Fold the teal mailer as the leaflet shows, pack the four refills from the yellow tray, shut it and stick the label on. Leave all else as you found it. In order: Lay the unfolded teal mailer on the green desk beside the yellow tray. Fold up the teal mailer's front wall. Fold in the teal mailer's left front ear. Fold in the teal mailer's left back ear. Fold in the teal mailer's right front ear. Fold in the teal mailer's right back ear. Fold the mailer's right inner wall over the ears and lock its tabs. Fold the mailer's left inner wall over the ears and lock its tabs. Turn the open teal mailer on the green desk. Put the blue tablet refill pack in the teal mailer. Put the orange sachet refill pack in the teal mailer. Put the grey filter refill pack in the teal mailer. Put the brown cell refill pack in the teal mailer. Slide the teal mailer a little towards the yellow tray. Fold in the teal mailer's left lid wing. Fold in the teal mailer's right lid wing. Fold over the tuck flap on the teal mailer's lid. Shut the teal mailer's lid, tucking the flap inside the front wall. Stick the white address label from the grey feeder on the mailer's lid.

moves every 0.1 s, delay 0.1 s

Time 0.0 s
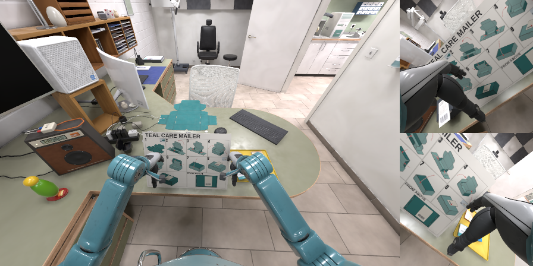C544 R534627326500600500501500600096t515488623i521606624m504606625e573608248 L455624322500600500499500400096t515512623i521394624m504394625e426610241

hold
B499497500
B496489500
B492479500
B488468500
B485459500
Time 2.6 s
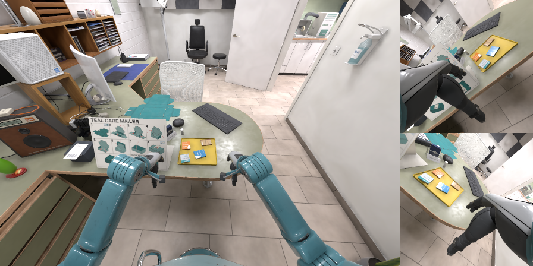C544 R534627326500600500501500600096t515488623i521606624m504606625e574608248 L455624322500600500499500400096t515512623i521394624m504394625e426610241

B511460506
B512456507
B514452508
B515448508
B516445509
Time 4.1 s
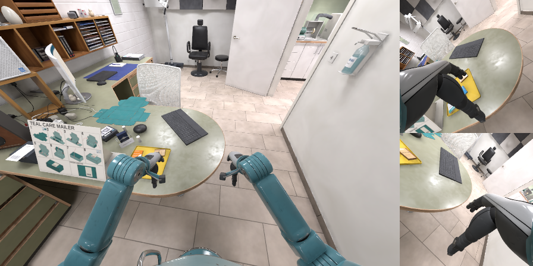C544 R534627326500600500501500600096t515488623i521606624m504606625e573608248 L455624322500600500499500400096t515512623i521394624m504394625e426610241

B521431511
B520432510
B519433511
B519435511
B518438510
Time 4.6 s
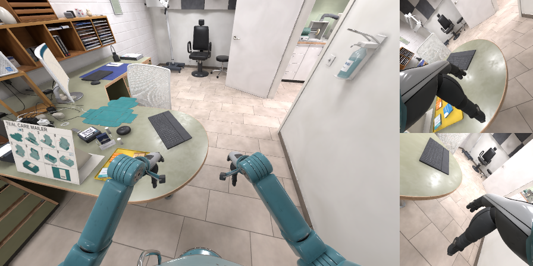C544 R534627326500600500501500600096t515488623i521606624m504606625e573608248 L455624322500600500499500400096t515512623i521394624m504394625e425610241

B517441509
B517444509
B516447509
B514451508
B513455507
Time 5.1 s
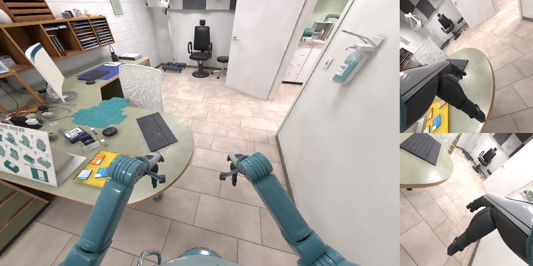C544 R534627326500600500501500600096t515488623i521606624m504606625e573608247 L455624322500600500499500400096t515512623i521394624m504394625e425610241

B512460506
B510464506
B508469505
B507474504
B506479503
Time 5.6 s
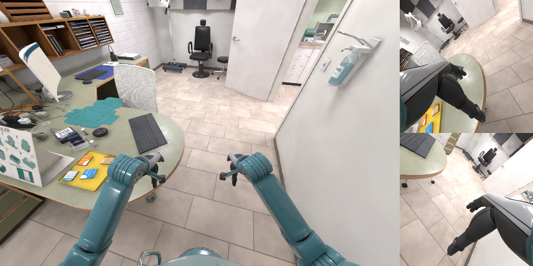C544 R534627326500600500501500600096t515488623i521606624m504606625e573608248 L455624322500600500499500400096t515512623i521394624m504394625e425610241

B505485502
B503490502
hold
B502498501
B505497501
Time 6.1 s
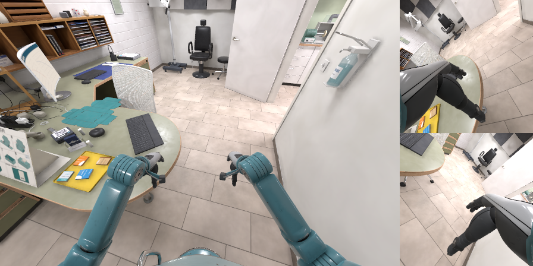C544 R534627326500600500501500600096t515488623i521606624m504606625e573608248 L455624322500600500499500400096t515512623i521394624m504394625e426610241

B509494503
B514490504
B519487506
B522485507
B526482508
